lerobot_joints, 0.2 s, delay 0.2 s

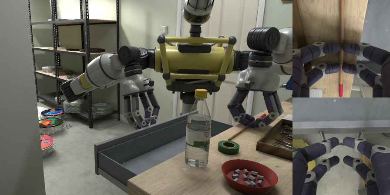R joints 60 48 -44 123 -102 100 -75, 629 -270 814, 23 25 -94, 75 -66 0, 10, tips 29 -18 234, 29 18 235, -29 18 235, -29 -18 234. L joints 96 26 -81 86 94 -101 112, 757 167 877, 0 0 -100, -62 -79 0, 4, tips 29 15 210, 29 -14 210, -29 -15 210, -29 15 210. Torso joints 451. Camera 1709 -192 1214, -97 -7 -24, -7 100 2
{"right_j1.pos": 59.8, "right_j2.pos": 47.8, "right_j3.pos": -43.7, "right_j4.pos": 123.0, "right_j5.pos": -102.1, "right_j6.pos": 100.0, "right_j7.pos": -75.3, "right_grip.pos": 5, "right_thumb_x.pos": 29.1, "right_thumb_y.pos": -18.3, "right_thumb_z.pos": 234.2, "right_index_x.pos": 29.5, "right_index_y.pos": 17.7, "right_index_z.pos": 234.5, "right_middle_x.pos": -29.5, "right_middle_y.pos": 17.6, "right_middle_z.pos": 234.6, "right_ring_x.pos": -29.5, "right_ring_y.pos": -17.7, "right_ring_z.pos": 234.4, "left_j1.pos": 96.3, "left_j2.pos": 26.3, "left_j3.pos": -81.5, "left_j4.pos": 85.5, "left_j5.pos": 94.0, "left_j6.pos": -101.2, "left_j7.pos": 111.9, "left_grip.pos": 2, "left_thumb_x.pos": 29.5, "left_thumb_y.pos": 15.0, "left_thumb_z.pos": 209.8, "left_index_x.pos": 29.5, "left_index_y.pos": -14.4, "left_index_z.pos": 210.0, "left_middle_x.pos": -29.5, "left_middle_y.pos": -14.7, "left_middle_z.pos": 209.9, "left_ring_x.pos": -29.5, "left_ring_y.pos": 15.2, "left_ring_z.pos": 209.8, "t1.pos": 451.0}

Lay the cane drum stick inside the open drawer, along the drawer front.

{"right_j1.pos": 59.8, "right_j2.pos": 47.8, "right_j3.pos": -43.7, "right_j4.pos": 123.0, "right_j5.pos": -102.0, "right_j6.pos": 100.0, "right_j7.pos": -75.3, "right_grip.pos": 5, "right_thumb_x.pos": 29.0, "right_thumb_y.pos": -18.4, "right_thumb_z.pos": 234.1, "right_index_x.pos": 29.5, "right_index_y.pos": 18.1, "right_index_z.pos": 235.2, "right_middle_x.pos": -29.5, "right_middle_y.pos": 18.2, "right_middle_z.pos": 234.6, "right_ring_x.pos": -29.5, "right_ring_y.pos": -18.0, "right_ring_z.pos": 234.6, "left_j1.pos": 96.5, "left_j2.pos": 26.2, "left_j3.pos": -81.3, "left_j4.pos": 85.4, "left_j5.pos": 94.2, "left_j6.pos": -101.5, "left_j7.pos": 111.9, "left_grip.pos": 0, "left_thumb_x.pos": 29.5, "left_thumb_y.pos": 14.5, "left_thumb_z.pos": 208.7, "left_index_x.pos": 29.5, "left_index_y.pos": -10.5, "left_index_z.pos": 208.0, "left_middle_x.pos": -29.5, "left_middle_y.pos": -11.0, "left_middle_z.pos": 207.9, "left_ring_x.pos": -29.5, "left_ring_y.pos": 11.1, "left_ring_z.pos": 208.7, "t1.pos": 450.9}
